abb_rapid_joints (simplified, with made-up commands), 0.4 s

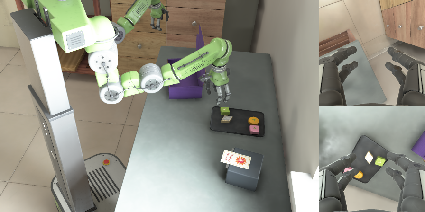R joints 26 5 84 30 111 159 4, 515 -407 167, 5 -1 -100, 17 99 -1, 62, tips 18 -39 147, 18 39 147, -18 39 147, -18 -39 147. L joints 8 33 29 63 125 131 -32, 689 310 153, 33 17 -93, 83 42 37, 62, tips 18 39 147, 18 -39 146, -18 -39 146, -18 39 146. Torso joints 678. Base. Camera -381 -1313 1208, 41 63 -66, 84 -55 -1
T_ROB_R: MoveAbsJ [26.2,5.4,84.4,30.1,111.0,159.1,4.3], v10, fine, tool0;
T_ROB_R: g_MoveTo 61.9;
T_ROB_R: Set_thumb [18.4,-39.3,146.7];
T_ROB_R: Set_index [18.4,38.7,146.8];
T_ROB_R: Set_middle [-18.4,38.7,146.8];
T_ROB_R: Set_ring [-18.4,-38.7,146.8];
T_ROB_L: MoveAbsJ [7.7,33.0,29.2,62.7,125.1,131.2,-31.9], v10, fine, tool0;
T_ROB_L: g_MoveTo 62.3;
T_ROB_L: Set_thumb [18.4,39.1,146.8];
T_ROB_L: Set_index [18.4,-39.2,146.4];
T_ROB_L: Set_middle [-18.4,-39.2,146.4];
T_ROB_L: Set_ring [-18.4,39.2,146.4];
Set_torso [678.2];
Set_base [0.0,0.0,0.0];

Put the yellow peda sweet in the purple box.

T_ROB_R: MoveAbsJ [26.4,16.1,57.7,47.7,122.1,142.0,41.5], v300, fine, tool0;
T_ROB_R: g_MoveTo 62.2;
T_ROB_R: Set_thumb [18.4,-39.4,146.8];
T_ROB_R: Set_index [18.4,39.0,146.8];
T_ROB_R: Set_middle [-18.4,39.0,146.8];
T_ROB_R: Set_ring [-18.4,-39.0,146.8];
T_ROB_L: MoveAbsJ [7.8,32.0,32.1,60.4,125.4,130.8,-31.6], v30, fine, tool0;
T_ROB_L: Set_thumb [18.4,39.3,146.8];
T_ROB_L: Set_index [18.4,-38.6,146.9];
T_ROB_L: Set_middle [-18.4,-38.6,146.9];
T_ROB_L: Set_ring [-18.4,38.7,146.9];
Set_torso [675.1];
Set_base [-0.1,0.2,0.0];
